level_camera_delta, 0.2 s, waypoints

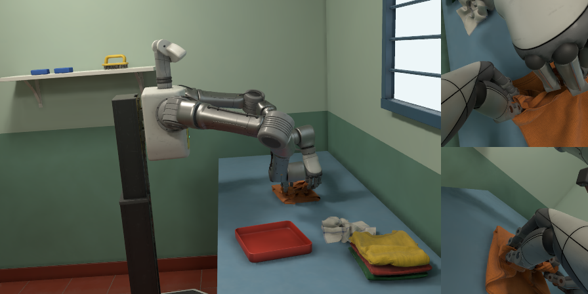R 245 621 1839, -1 88 47, 0 -47 88, 1, tips 17 41 135, 26 57 136, 7 60 137, -12 52 132. L 355 620 1860, 0 88 47, -26 -45 85, 0, tips 18 -45 133, 24 -61 135, 7 -59 134, -11 -55 131. Base. Camera 1482, -2 22 98, 100 7 0

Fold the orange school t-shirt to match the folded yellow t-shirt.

R500500503499500500499t502520492i497488495m499491496r500499499 L500500502499500500501t501488496i499510496m500504498r500499500 B500501500
